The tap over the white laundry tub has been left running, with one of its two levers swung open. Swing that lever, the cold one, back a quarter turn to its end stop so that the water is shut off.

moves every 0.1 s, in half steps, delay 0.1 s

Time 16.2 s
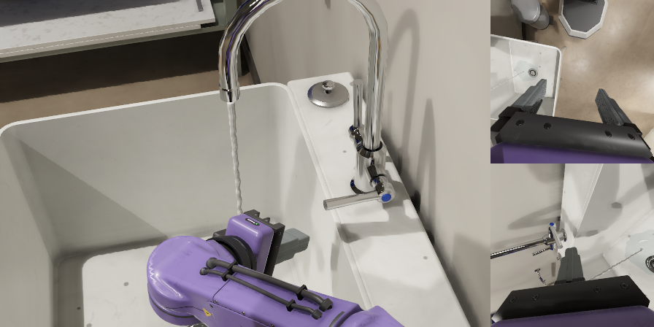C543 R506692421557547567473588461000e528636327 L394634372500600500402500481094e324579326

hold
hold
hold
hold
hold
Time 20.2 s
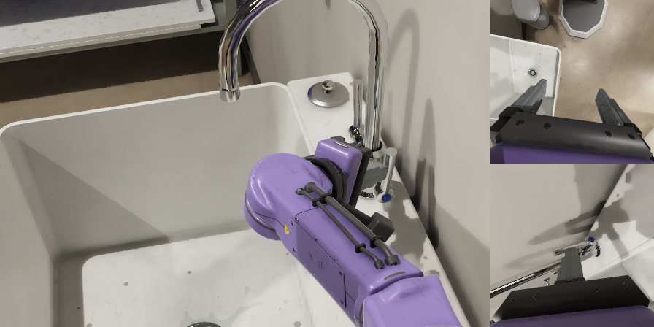C543 R531681437557548567473588460014e529632325 L394634373500600500402500481094e324579326

R463452434503502499540
R447450418501500498540
R441450415501500498540
R451460428
R464470447
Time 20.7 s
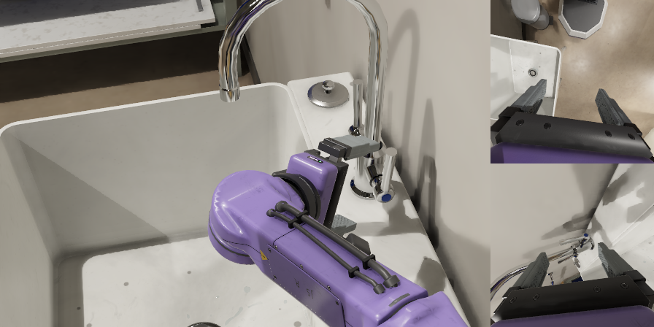C543 R521670421557547567474588461094e533626315 L394634372500600500402500481094e324579326

R482484470
R493492486
hold
R498500499
hold
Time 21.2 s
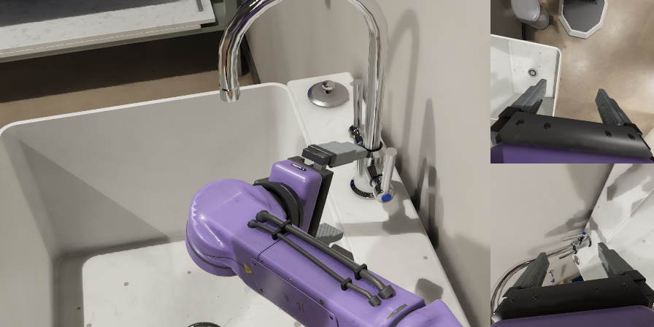C543 R519668417558547567474588461094e534624313 L394634372500600500402500481094e324579326

hold
hold
hold
hold
hold
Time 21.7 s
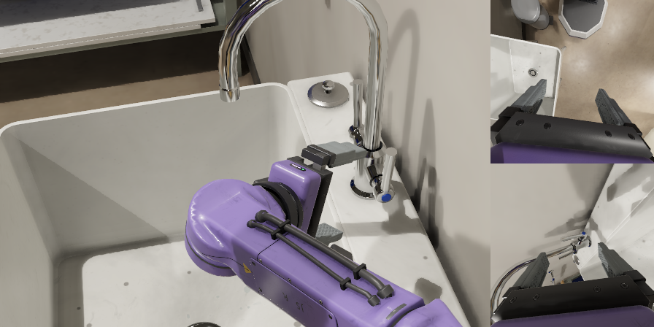C543 R519668417558547567474588461094e534625313 L394634372500600500402500481094e324579326

hold
hold
hold
hold
hold
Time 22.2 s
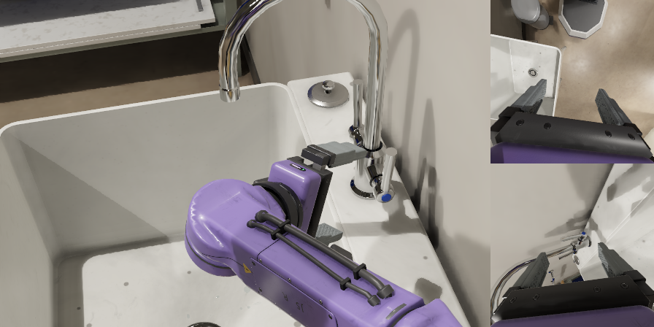C543 R519668417558547567474588461094e534625313 L394634372500600500402500481094e324579326

hold
hold
hold
hold
hold
